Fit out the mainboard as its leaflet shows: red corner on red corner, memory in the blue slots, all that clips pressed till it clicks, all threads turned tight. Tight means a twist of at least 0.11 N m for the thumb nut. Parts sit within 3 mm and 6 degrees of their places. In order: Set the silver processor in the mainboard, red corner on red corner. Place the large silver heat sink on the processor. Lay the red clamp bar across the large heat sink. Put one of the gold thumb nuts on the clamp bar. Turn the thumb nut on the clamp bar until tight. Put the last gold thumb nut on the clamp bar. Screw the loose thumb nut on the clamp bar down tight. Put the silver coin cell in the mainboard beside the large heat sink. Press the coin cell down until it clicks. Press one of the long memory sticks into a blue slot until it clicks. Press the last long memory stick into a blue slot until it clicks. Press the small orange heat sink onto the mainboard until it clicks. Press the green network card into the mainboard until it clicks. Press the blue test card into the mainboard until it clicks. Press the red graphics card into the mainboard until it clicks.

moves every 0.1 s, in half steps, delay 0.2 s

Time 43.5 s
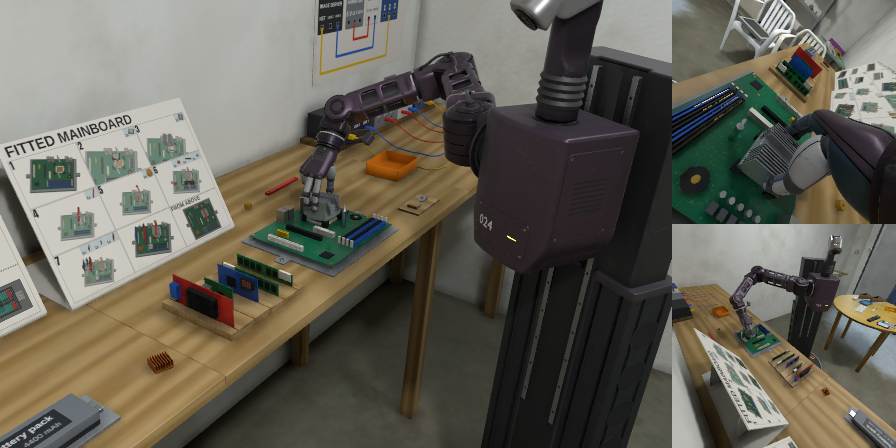C526 R501646579503600499448501415053t512509605i520576607m504573605r491535547l482535542e569576592

R501492496
R501482496
R501482496
hold
hold
hold
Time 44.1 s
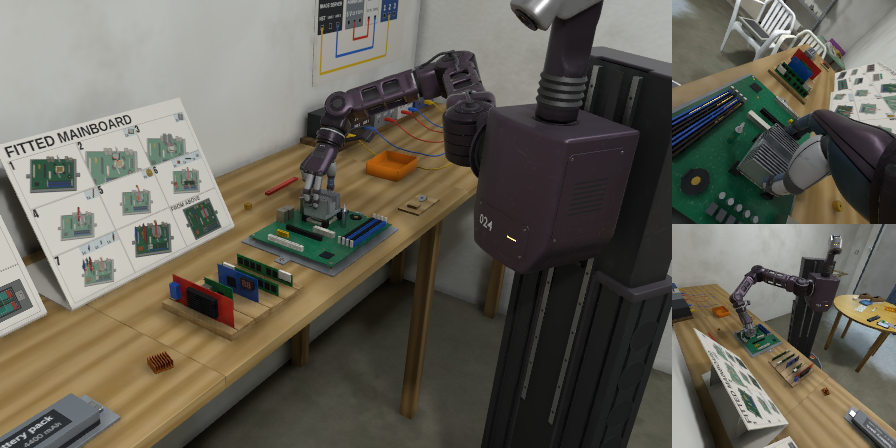C526 R501643579504600499448501415053t512509605i520576607m505574605r491535547l482535542e570575592

R501498496501500504500
R501498496503500507500
R501498496503500505500
hold
R500502498
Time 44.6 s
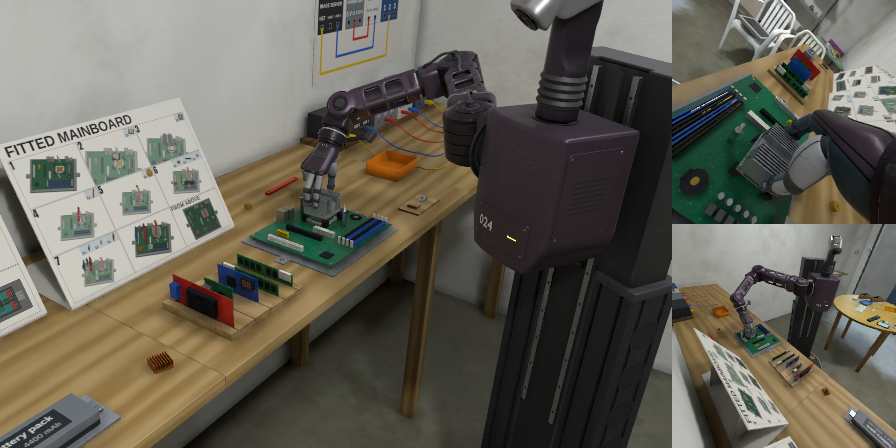C526 R501643579501600500448501415053t512509605i520576607m505574605r491535547l482535542e571575592

R500508498
R500512498
R500512498
R498508498
hold
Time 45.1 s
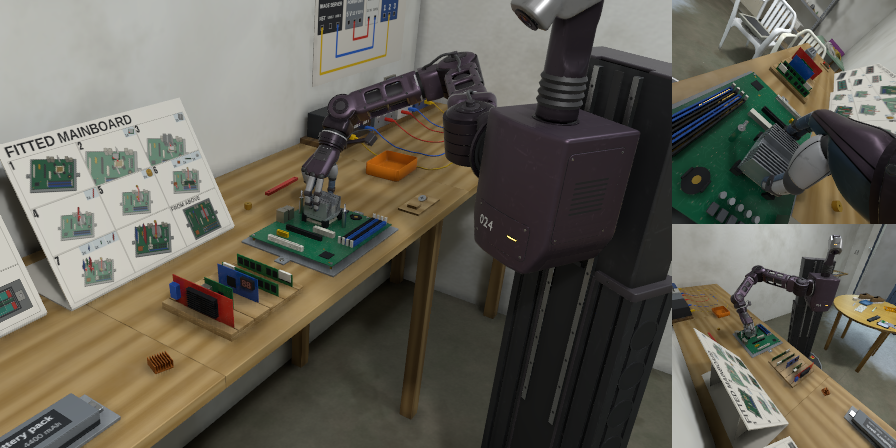C526 R501646579501600500448501415053t513509605i520576607m505574605r491535547l482535542e571576592

hold
R500502498t499511499i499499500m500491499
Rt501500500i500499500m500499500
Rt500498500i500502500m500502500
Rt500496500i500503500m500504500
Rt500490500i500506499m500507500r500500501l500500501
Ri500508498r500499504l500498504
Rt500494500i500508498r500499503l500499503
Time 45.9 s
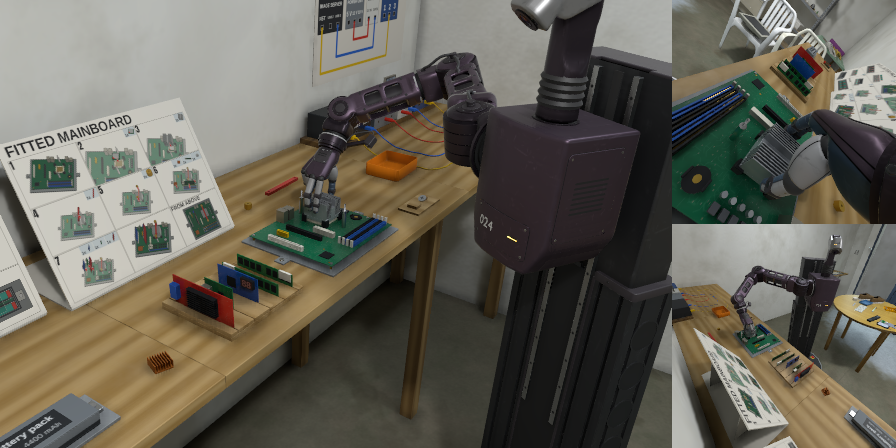C526 R501646579501600500448501415060t513505605i520579607m505577605r491535547l482535543e571576592

Ri500504499m501501500r500499505l501499505
R498486498i500499500
R498462498i500494501r500500504l501499503
R499442496i500495500r500500502
R501434496l500500501
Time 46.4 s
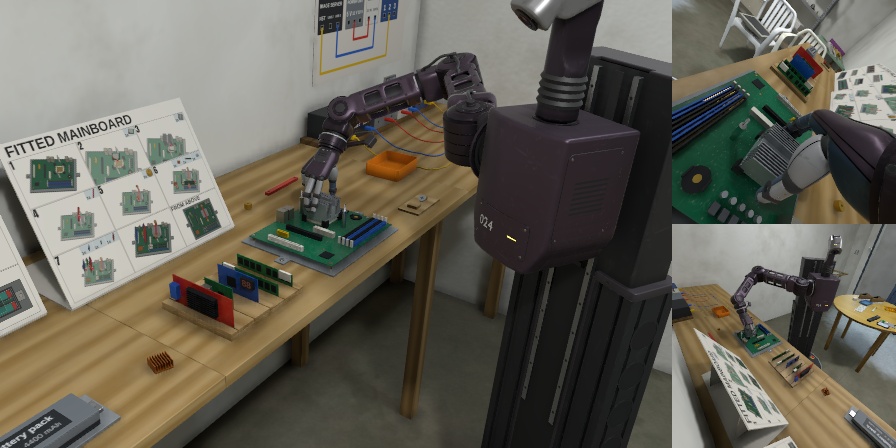C526 R501645579501600500448501415073t513497605i520585606m506582606r491534553l482533548e571575592

R500448498r500500501l500500501
R500474498
hold
hold
R498500498
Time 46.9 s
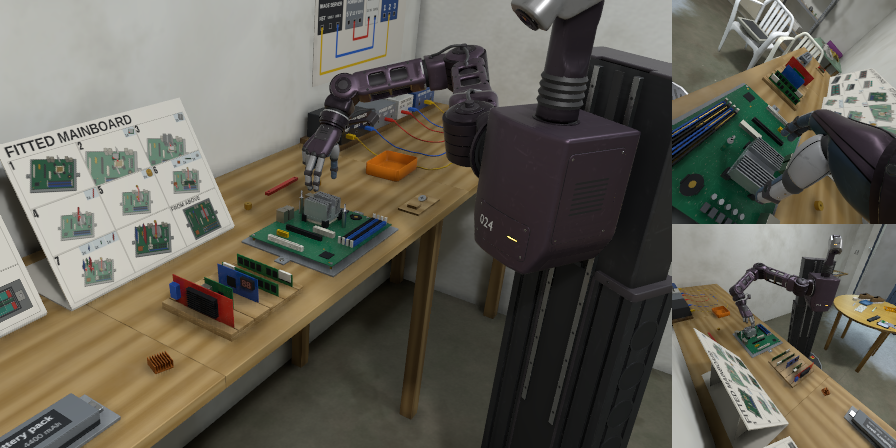C526 R501633579501600500448501415071t513497605i520580605m506582606r491534555l482533550e574572591

Ri499502500m499494499
Rt500497500i497505500m498477493
Rt500494499i495507499m499460475
Rt500493498i494506498m500464462
hold
Rm501494484
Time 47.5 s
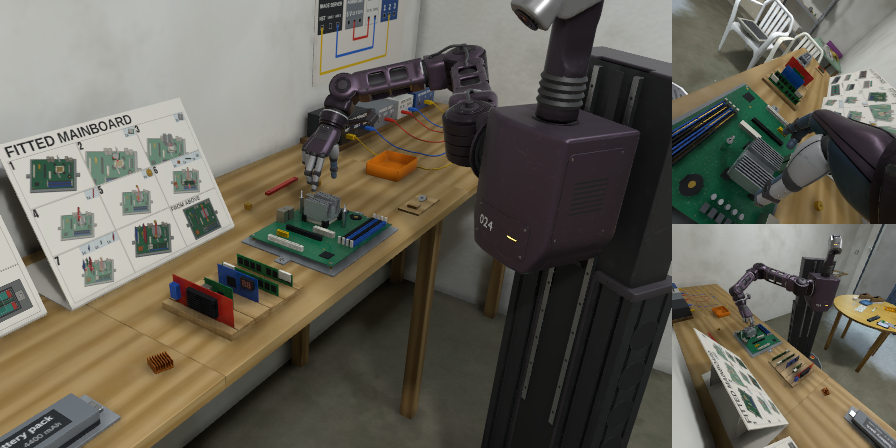C526 R501633579501600500448501415062t513493604i516587605m504548590r491534555l482533550e573572591

Rm501498494
Rm500500496
Rm500500497
hold
hold
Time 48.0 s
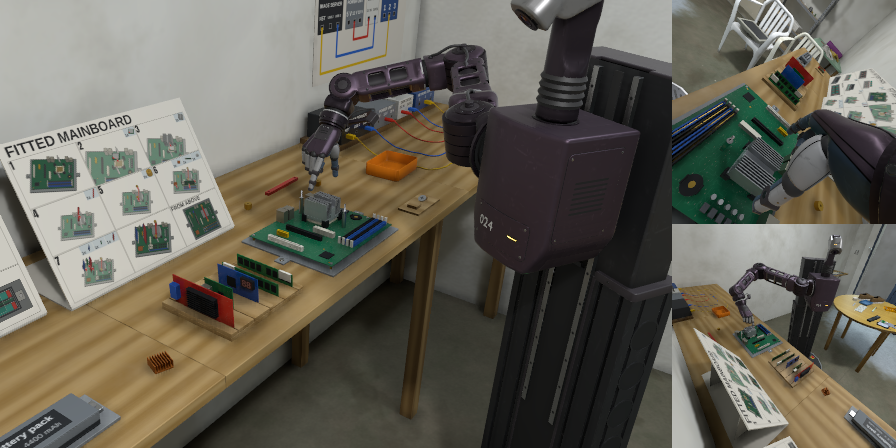C526 R501633579501600500448501415061t513489603i513589603m505537563r491534555l482533550e573572591

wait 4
R489508528500522500500t500505501i500494501
R479516559500546500500t500511499i499486495
R473522578502558500500t500515493i500483489
R473522580502560500500t500515487i501487487
R471520580502560502500t500511488i501490492
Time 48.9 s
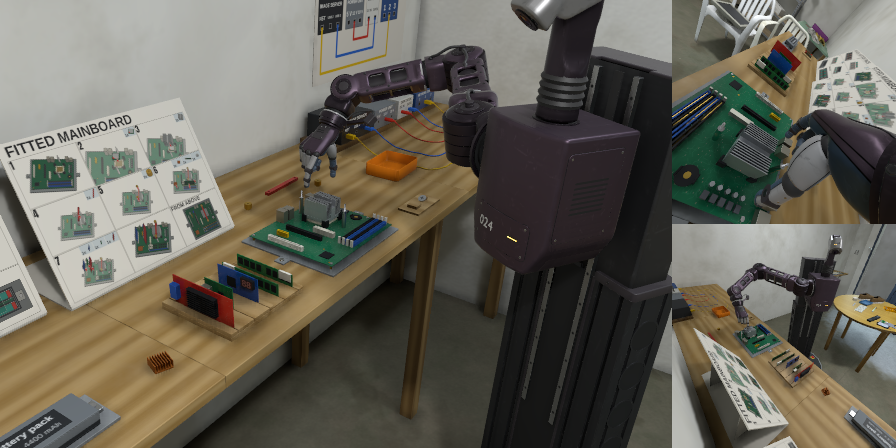C526 R498636589501600500429501430042t513500602i512574599m505536563r491534555l482533550e573573591

R473520580502560502500t500510493i501490497
R473522580502560500500t501511498e473494501
R472522582502560500500t500505499
R473522580502560500500t500502500i500496500
R471522580502560500500
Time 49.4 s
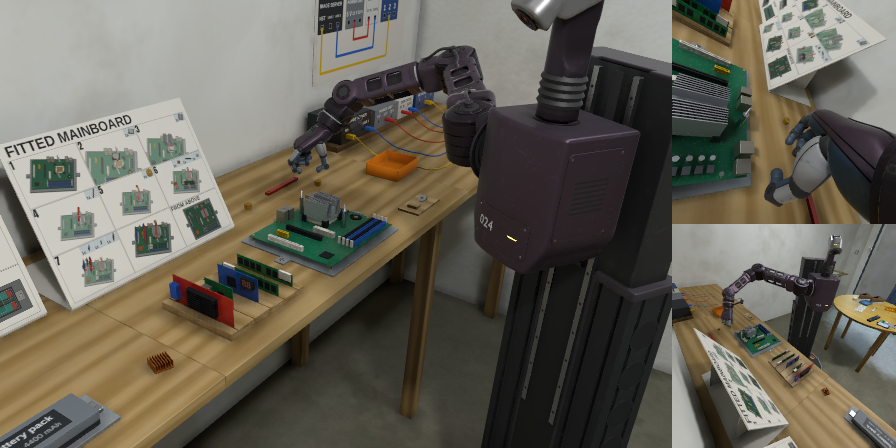C526 R491642610501600500403500475019t514517591i514561591m505536563r491534555l482533550e568573592

R471522580502562500500t500501500
R472522582502562500500t501504500
R472522582502560500500t500501500i500498500
R473526576502558500500t501505498i501494498m500500498r500500499l500500499
R478536561502548500500t500501500i500499500m500500499r501500500l501500500
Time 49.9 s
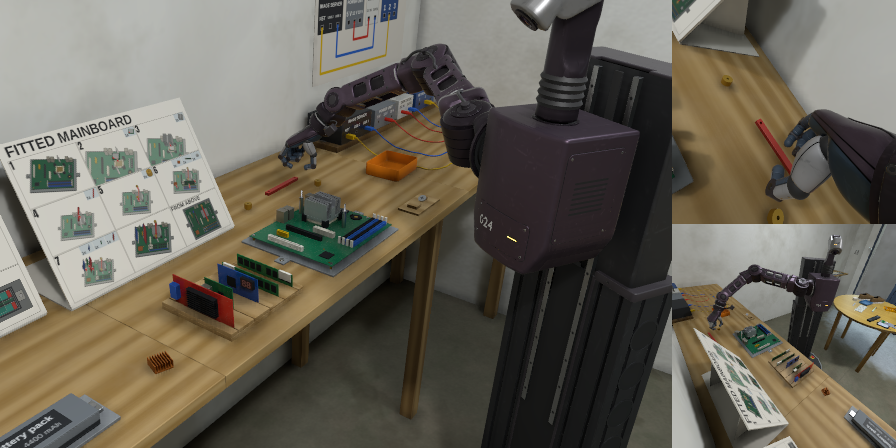C526 R484648631500600499404501527015t514519591i514558591m505536563r491534555l482533550e555574592

R484542542502534500500t500501500i499502500m500500501r501500500
R490528521i499503501m500500501r500500501
R497510506504506501500
R500500498
hold
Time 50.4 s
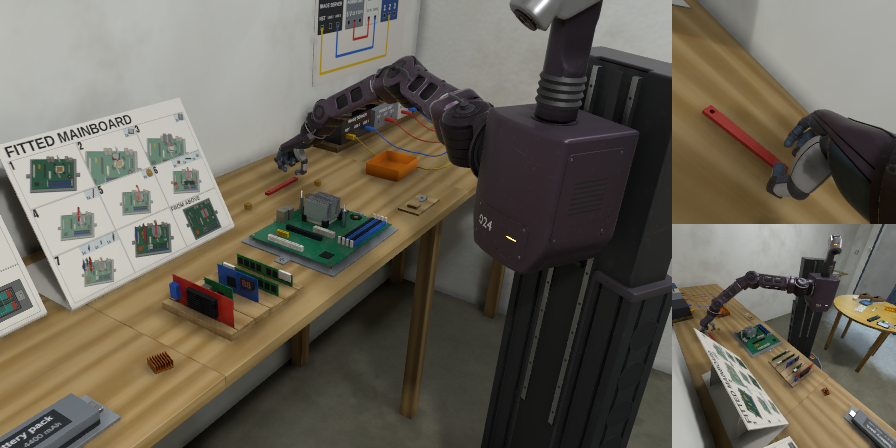C526 R480655641500600500414500551013t514521590i514557591m505536562r492534556l483533550e544580590

hold
hold
hold
R501496494
hold
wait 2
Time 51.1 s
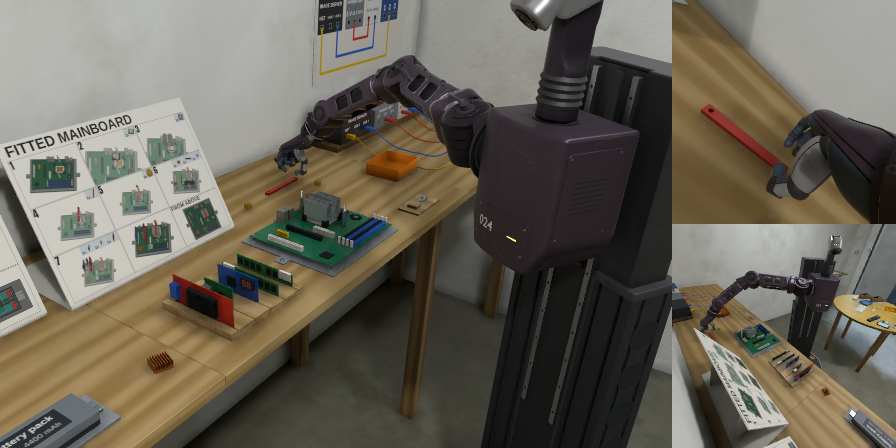C526 R480655641500600500414500551013t514521590i514558591m505536562r492534556l483533550e544579590

R500514498
R500530500498500500500
R500532500
R500522498e494528497
R501512496e498518498
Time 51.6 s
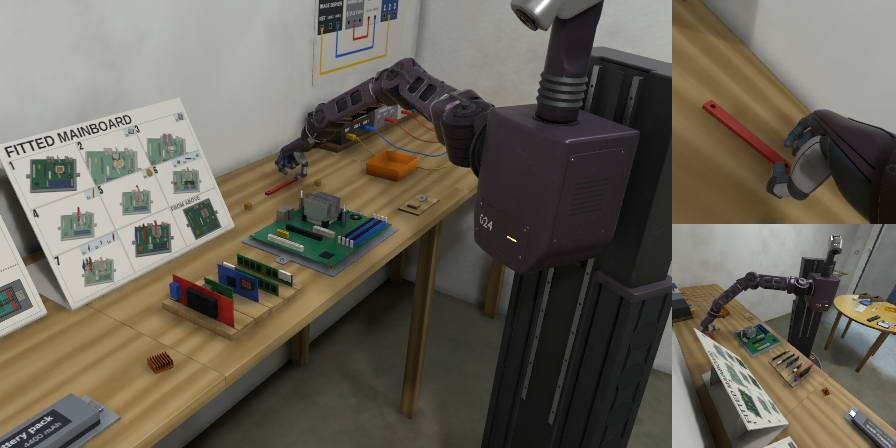C526 R480659641500600499414500551014t514521590i514558591m505536562r492534556l483533550e543584590

Re498508498
hold
hold
Ri500501500
Rt501505500i501495500
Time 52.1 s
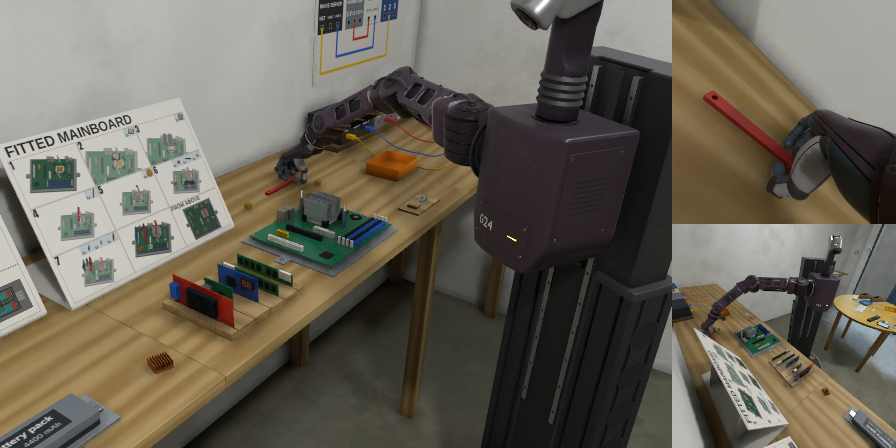C526 R480662641500600499414500551013t514521590i514557591m505536562r492534556l483533550e543586590

hold
hold
Rt500502500i500496500
Ri500496500
Rt499497500i500496500
Rt500496500i501496500
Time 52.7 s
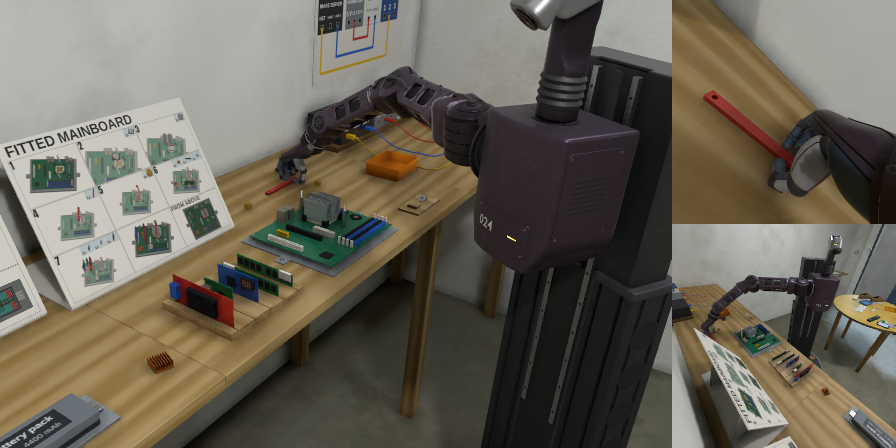C526 R480662641500600499414500551005t515526590i515552591m505536562r492534556l483533550e543586590

Ri501496500
Ri500496500
Ri500496500
hold
Rt500506498i501496498m500500499r500500499l500500499
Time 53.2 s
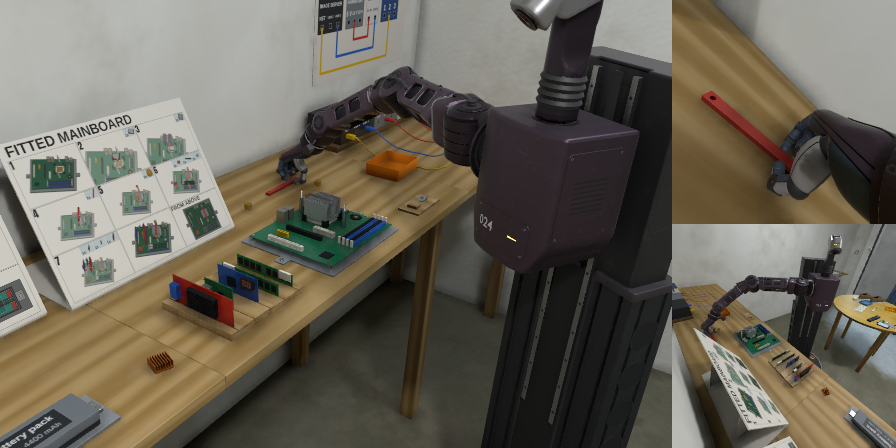C526 R480662641500600499414500551006t515522590i516546591m505536562r492534556l483533550e543586590

Rt501511496i502493495m500500497r500500497l500500498
Rt501514494i502490492
Ri501489492m500500497l500500498
Rt501513494i500486491m500500497r500500498l501500498
R501492496r500500498
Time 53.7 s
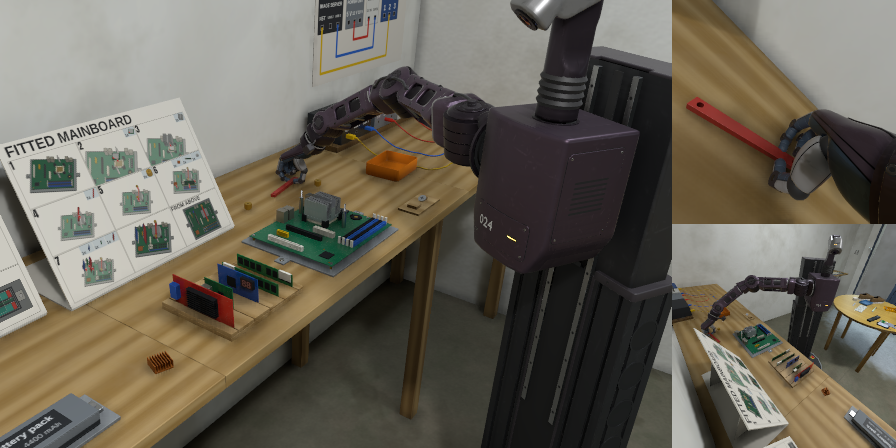C526 R480662641500600499414500551003t514526590i517546592m505536559r492534553l482533548e543586590

R501484496t502513494i502486491m500500497r500500498l500500498
R501474496
R501466496i503486490m500500497r500500498l500500498
R501468496
R499480496
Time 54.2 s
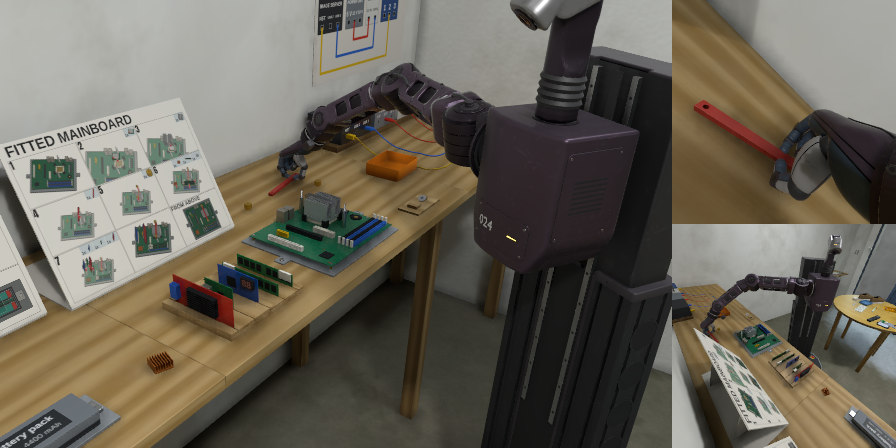C526 R480658641500600499414500551003t514526591i516546592m505536555r492534551l482533545e544582590

Rt503513493m500501499r500501498l500501499
hold
R501498496
hold
hold
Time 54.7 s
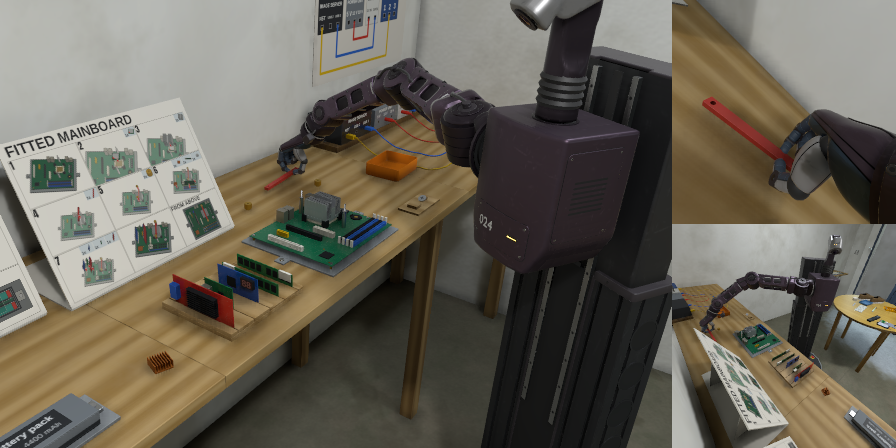C526 R480655641500600499414500551003t515525591i516546592m505537553r492534548l482534544e544581590

R503498496r499501499l500501499
hold
hold
hold
R501464492500496500500
R503432484500490500500
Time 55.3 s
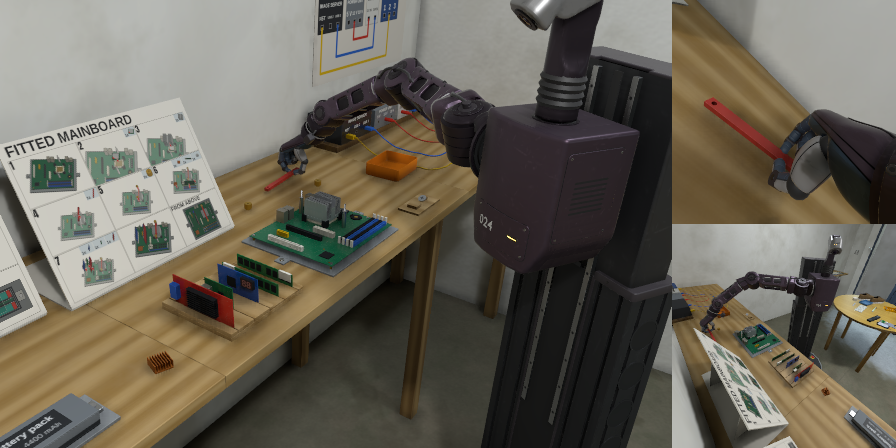C526 R480655641500600499414500551003t515525591i516545592m505537553r491535547l482535543e545581590

R509430465500476500500
R510448445498460500500
R512466435496452499500
R512476435494452499500
R510482435494452499500
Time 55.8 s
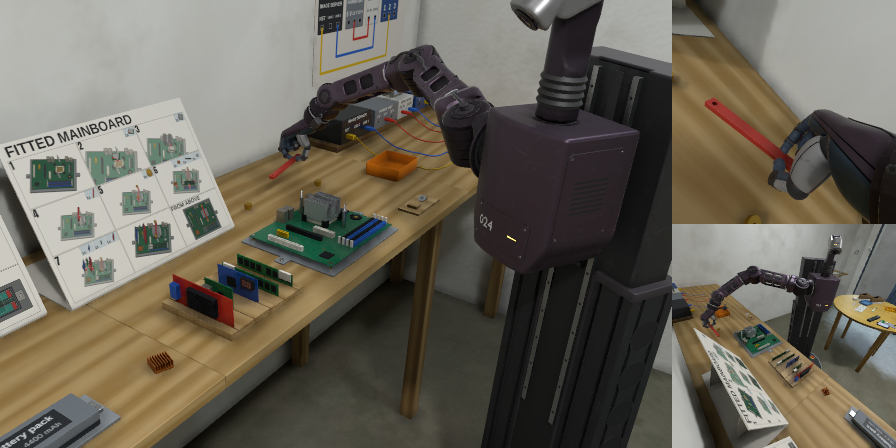C526 R482643634500600499405501533003t516525591i516545592m505537553r491535547l482535543e555573592

R510484435494450499500
R511484433496450499500
R510484435496452499500
R510484435494450499500
R510486435494450499500
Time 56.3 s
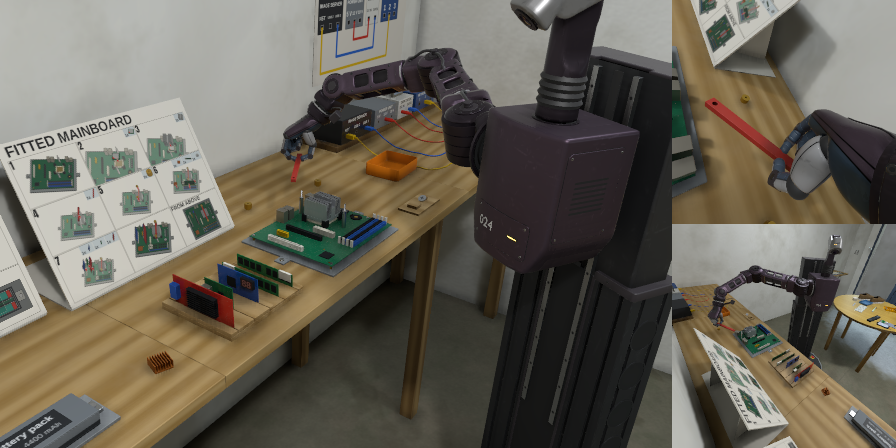C526 R485638618502600497400502491003t516525591i516545592m505537553r491535547l482535543e563575592

R510486435494452499500
R511484433496450499500
R510484435496450499500
R510484435494452499500
R510488435494452499500t500513493i503485489r500501499
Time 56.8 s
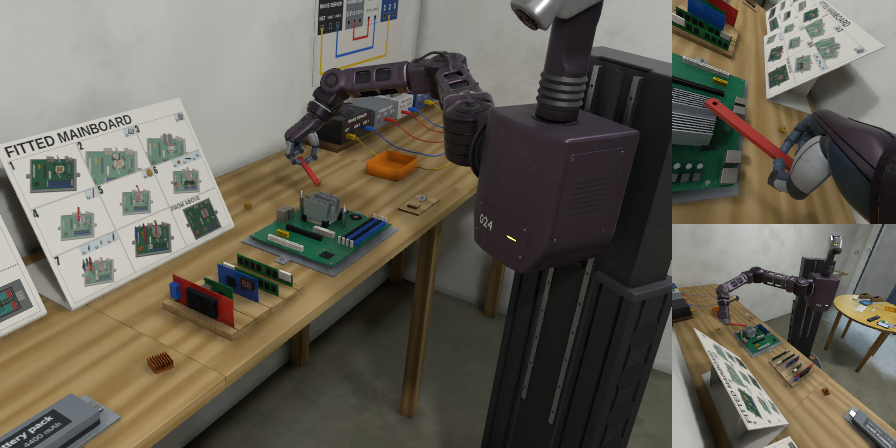C526 R489634601505600495416502446003t516525591i516545592m505537553r491535547l482535543e564577592

R510492437496452499500
R510500437496452499500
R509514439496456499500
R506538458496470499500
R502554480498486498500
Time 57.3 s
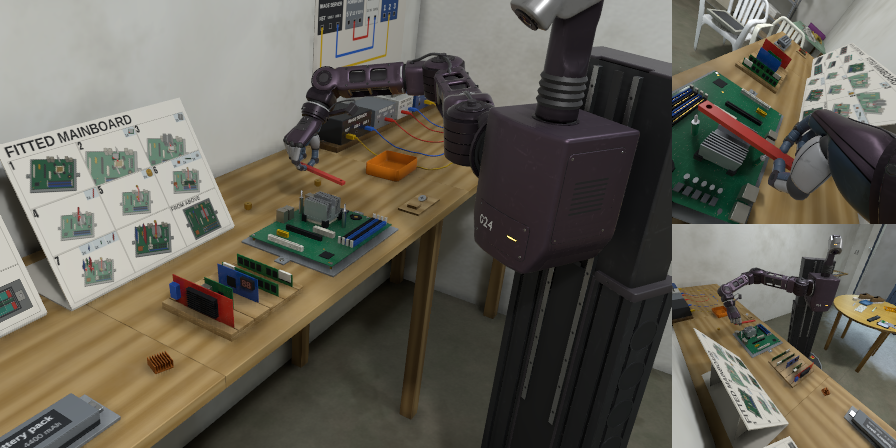C526 R491633587508600495441500419003t515526591i516545592m505537553r491536547l482535543e562579593

R501540494
R501516496500498500500
hold
hold
hold
